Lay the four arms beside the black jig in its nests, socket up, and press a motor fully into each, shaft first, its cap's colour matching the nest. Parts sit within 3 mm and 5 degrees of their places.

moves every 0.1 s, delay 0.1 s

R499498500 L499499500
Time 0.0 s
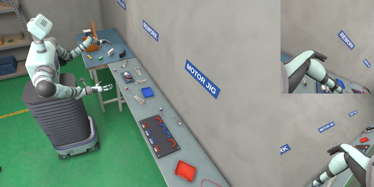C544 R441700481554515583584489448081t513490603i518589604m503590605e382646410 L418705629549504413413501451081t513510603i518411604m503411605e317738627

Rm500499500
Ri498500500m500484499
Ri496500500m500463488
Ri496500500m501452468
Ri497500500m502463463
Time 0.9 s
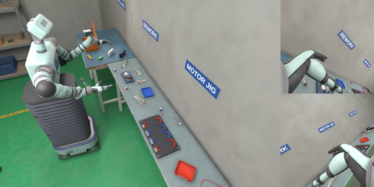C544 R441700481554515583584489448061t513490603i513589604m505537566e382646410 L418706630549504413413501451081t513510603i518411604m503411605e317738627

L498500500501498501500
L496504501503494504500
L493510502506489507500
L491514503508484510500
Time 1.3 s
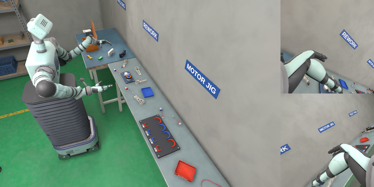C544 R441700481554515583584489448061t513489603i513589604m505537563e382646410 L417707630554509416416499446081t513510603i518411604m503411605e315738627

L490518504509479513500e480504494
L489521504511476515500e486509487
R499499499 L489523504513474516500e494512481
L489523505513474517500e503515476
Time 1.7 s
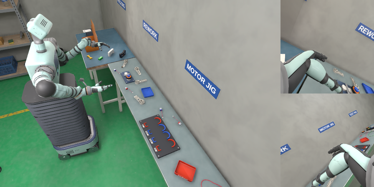C544 R440700481554515583584489448061t513489603i513589604m505537563e382646410 L413717632573533441439494421081t513510603i518411604m503410605e306740624

L490521505511476515500e509514475
L492518504510479513500
L494514503508484511500
L496509502505489508500
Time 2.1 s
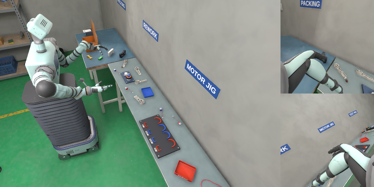C544 R441700481554515583584489448061t513489603i513589604m505537563e382646410 L410727636579556474470498405081t513510603i518411604m503410605e309746614

L498505501503494504500
hold
hold
hold
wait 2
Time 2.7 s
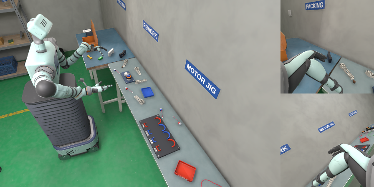C544 R441700481554515583584489448061t513489603i513589604m505537563e382646410 L409730636577561482478500403081t513510603i518411604m503410605e311748610

L498498500
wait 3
R499498500
R500496500501498499500
R501492500503496497500
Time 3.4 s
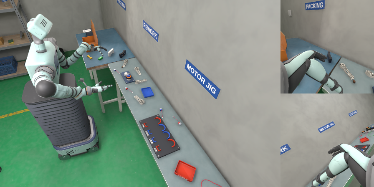C544 R441700481554515583584489448061t513489603i513589604m505537563e382646410 L409729636577561482477500403081t513510603i518411604m503410605e311748610

R502489499504494496500e488513487
R502489499505491495500e483521481
R502490499505489494500e481529478 L499498500
R501494500504488494500e480538478
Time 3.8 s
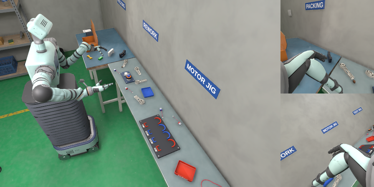C544 R442696481546508589588487455061t513489603i513589604m505537563e377651404 L409730636577561482477500403081t513510603i518411604m503410605e311748610

R500501503503486495500e481549480
R500511508501485497500e484559484
R501522515499484499500e490566493
R502534524496484502500e498574503
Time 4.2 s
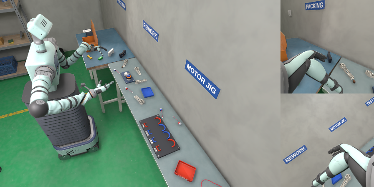C544 R442697483527501596595482473061t513489603i513589604m505537563e369672396 L409729636577561482477500403081t513510603i518411604m503410605e311748610

R503544536493484505500e506577515
R503550550491484508500e515576528
R503553564487485509500e524572541
R501552575484486509500e530564553
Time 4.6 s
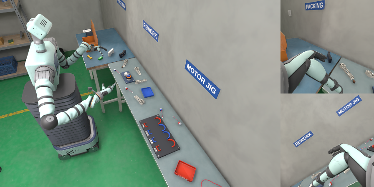C544 R443716499503509600599487498061t513489603i513589604m505537563e371706402 L409729636577561482477500403081t513510603i518411604m503410605e311748610

R498546583482488509500e532555564
R494537587480490507500e533543572
R490528587479492504500e532531576
R486517583479493500500
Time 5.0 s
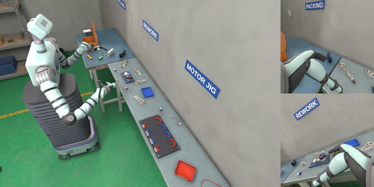C544 R442738535482533593598502519061t513489603i513589604m505537563e385730429 L409729636577561482478500403081t513510603i518411604m503410605e311748610

R484507576480496497500
R483499566482498495500e519502567
R483494554485500494500e515496558
R485491542488501493500e509494547
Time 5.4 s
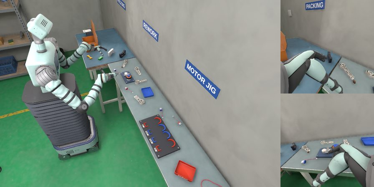C544 R435744568477558578597506524061t513489603i513589604m505537563e395736461 L409729636577561482478500403081t513510603i518411604m503410605e311748610

R488490531491501494500
R491491519495501496500
R495494509498500498500
hold
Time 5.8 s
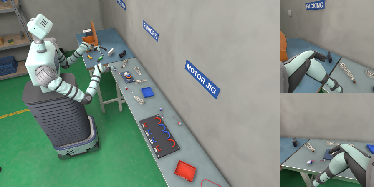C544 R430742582483570569597501523061t513489603i513589604m505537563e397734477 L409729637577561482478500403081t513510603i518411604m503410605e311748610

hold
hold
hold
hold
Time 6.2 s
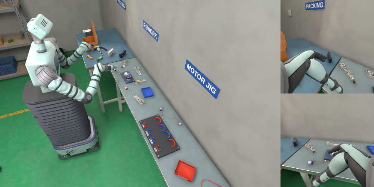C544 R430741583483571569597501523061t513489603i513589604m505537563e397733478 L409729636577561482477500403081t513510603i518411604m503410605e311748610

R499497498
hold
R499498498
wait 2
R499504499500500499500t500504501i500497501
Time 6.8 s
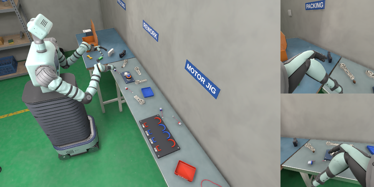C544 R430741583483571569597501523061t513489603i513589604m505537563e397733478 L409729636577561482477500403081t513510603i518411604m503410605e311748610

R499510500t500509501i500491501
R499515500t500511501i500489501
R499518500t500513500i500488500
R498515499t500512500i500488500
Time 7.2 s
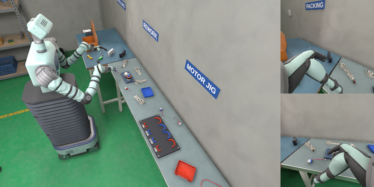C544 R430745583484571569597500523049t513497605i513580605m505537563e396735478 L409729636577561482477500403081t513510603i518411604m503410605e311748610

R499509499t500503500i500495500
R499504499t501517499i501482499m500500498
Rt500504500i500497500m500500499
Rt500515499i500487499m500500499
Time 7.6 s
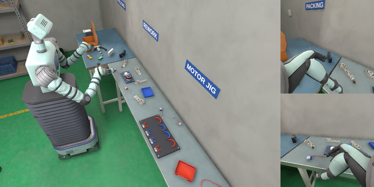C544 R429750583484571569597500523033t513507605i513569605m505537562e394736477 L409729636577561482477500403081t513510603i518411604m503410605e311748610

Rt499497500i499505500m500500501
hold
B506498502
B517495504
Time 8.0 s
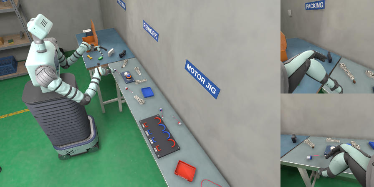C544 R429751583484571569597500523024t513514604i513565605m505537562e394736477 L409729636577561482477500403081t513510603i518411604m503410605e311748610

B528491507
B538488510
B547486512
B554484513
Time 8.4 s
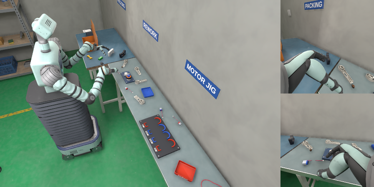C544 R439750585483571568597499525029t512511604i513568605m505537562e407736479 L417729638578561484479500402081t513510603i518411604m503410605e321748610

B559482515
B561482516
B560482515
B557483514
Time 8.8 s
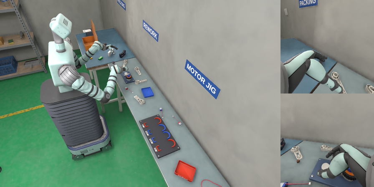C544 R464751591480571567596500529029t512511604i513568605m505537562e435736484 L440730643578561487484500401081t513510603i518411604m503410605e344748611

B552484513
B545486512
B536489510
B526493507
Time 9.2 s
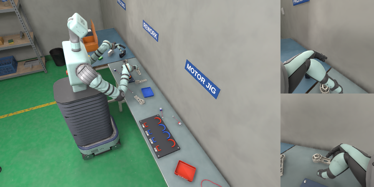C544 R485751598477571567594500533029t512511604i513568605m505537562e461736489 L459730649578561491488500401081t513510603i518411604m503410605e364748612

B515496503
hold
hold
hold
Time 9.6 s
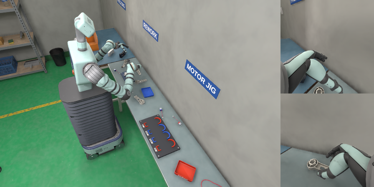C544 R492751600476571566594500534029t512511604i513568605m505537562e469736491 L465730651578561492489500401081t513510603i518411604m503410605e370748613

hold
hold
hold
hold
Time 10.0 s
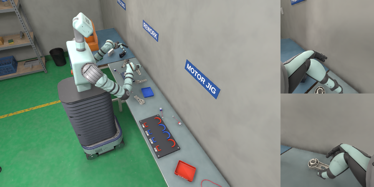C544 R491750600476571566594500534029t512511604i513568605m505537562e469736491 L465730651579561492489500401081t513510603i518411604m503410605e371748613

hold
R506498501
R513498504
R514498504500499500500
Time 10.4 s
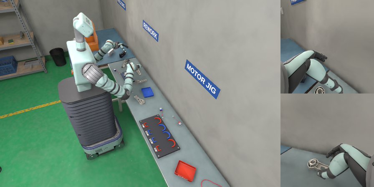C544 R492750601476571566594500534029t512511604i513568605m505537562e469736491 L464729651579561492489500401081t513510603i518411604m503410605e371748613

R512498503
R507498501
R503498500
hold
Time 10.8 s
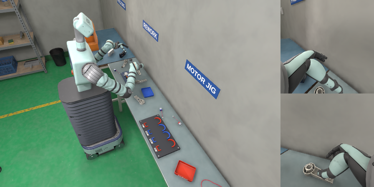C544 R498750602475571566594500535029t512511604i513568605m505537562e472733493 L465730651579561492489500401081t513510603i518411604m503410605e371748613

hold
hold
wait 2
R498507502
R496516505
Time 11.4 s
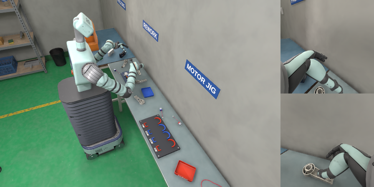C544 R498750602475571566594500535029t512511604i513568605m505537562e472733493 L465729651579561492489500401081t513510603i518411604m503410605e371748613

R495522507
R494525509
R494523511
R495517511
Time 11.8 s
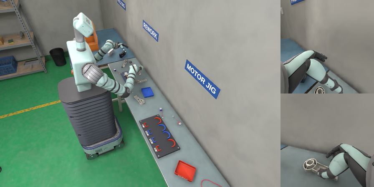C544 R496760606475571566594500535029t512511604i513568605m505537562e469735496 L465729651579561492489500401081t513510603i518411604m503410605e371748613

R495511509
R496507506
R498503503500500500500
hold
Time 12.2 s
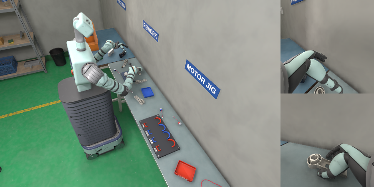C544 R494767610475571566594500535029t513511604i513568605m505537562e466735501 L465729651579561492489500401081t513510603i518411604m503410605e371748613

hold
hold
Rt500506500i500495500
hold
hold
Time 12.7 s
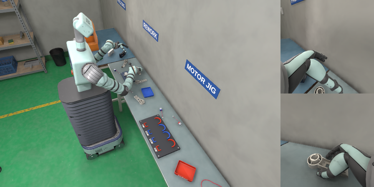C544 R494767611475571566593500535027t513512604i513566605m505537562e466735501 L465729651579561492489500401081t513510603i518411604m503410605e371748613

Rt499505500i500495500
Rt499504500
Rt499504500
Rt499505500i500495500
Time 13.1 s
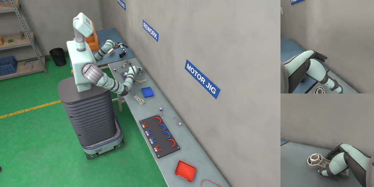C544 R494767611475571566594500535021t514516605i513562605m505537562e466735501 L465729651579561492489500401081t513510603i518411604m503410605e371748613

hold
Rt499505500i500495500
Rt499505500i500495500
Rt499506500i500495500
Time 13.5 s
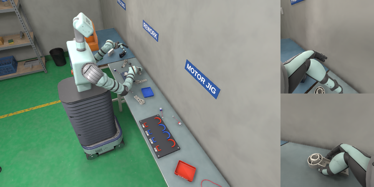C544 R494767611475571566594500535016t514519605i513560606m505537562e466735501 L465729651579561492489500401081t513510603i518411604m503410605e371748613

Rt499506500i500494500
Rt499505498i500494498
Rt500510497i501489497m500500497
Rt500514495i502485495
hold
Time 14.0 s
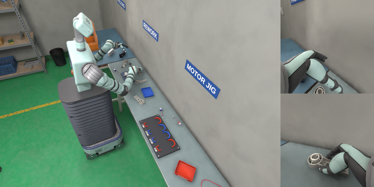C544 R494767611475571566594500535013t514522605i513558605m505537561e466735501 L465729651579561492489500401081t513510603i518411604m503410605e371748613

Rt500514496m500500497
Ri501486496
Rm500500497
hold
Rm500500497
R500494497
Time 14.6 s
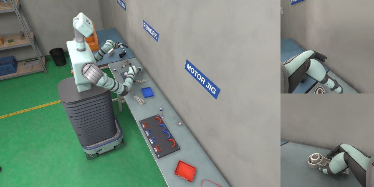C544 R494767611475571566594500535012t514522604i513558605m505537557e466735501 L465729651579561492489500401081t513510603i518411604m503410605e371748613

R500484496e508496496
R502475488500502501500t500510498i501490498m500500498
R505471475500506503500t500506499i501494499m500501498e507501480
R507476461501510505500t500507499i501493499m500501499e502507470
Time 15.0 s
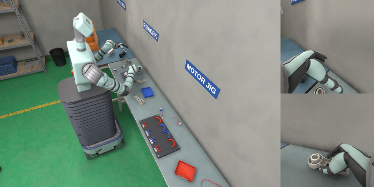C544 R495761609476571566594501534013t513522604i513558605m505537554e468735499 L465730651579561492489500401081t513510603i518411604m503410605e371748613

R508487447501515507500t500509498i501491498e492515462
R510494439500518508500t501510498i502490498e484518459
R510496437500518509500t501512497i502488497e480516460
R510497437501518508500t501513497i502487497e479513461
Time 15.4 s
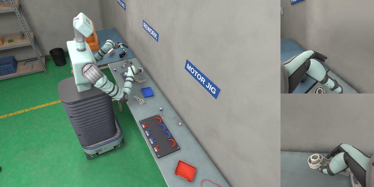C544 R499755588483568571599510514014t513522605i513558605m505538553e465740483 L465729651579561492489500401081t513510603i518411604m503410605e371748613

R510497437500519507500t501514496i501486496e479511463
R510497437499519507500e479508466
R510497437499518506500m500500499e478506468
R510497437499518505500e478503469
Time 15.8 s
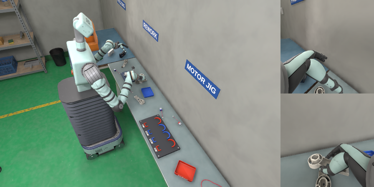C544 R504753560496567574597521487013t513522605i512558605m505538553e456745466 L465729651579561492489500401081t513510603i518411604m503410605e371748613

R510497438499518504500e479501470
R510497438498517503500e480499471
R510497438497517503500e481498473
R510496438497517502500e481496474
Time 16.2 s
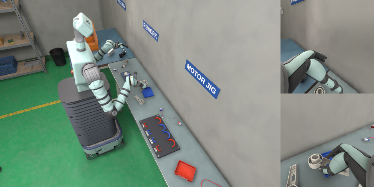C544 R509752533511568573588527462013t513522604i512558605m505538552e446746452 L465729651579561492489500401081t513510603i518411604m503410605e371748613

R510496438497516501500e482494474
R509497438497516500500e482492474
R510497438496516499500e483491475
R510496438495515499500e484489476
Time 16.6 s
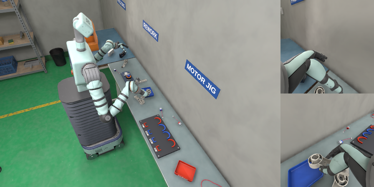C544 R514751506526571566576527441013t513522604i512558605m505538552e438743440 L465729651579561492489500401081t513510603i518411604m503410605e371748613

R510496438495513498500e484488477
R510496438495513497500e484487477
R510496438495512497500e485487479
R510496439494511497500e486486480
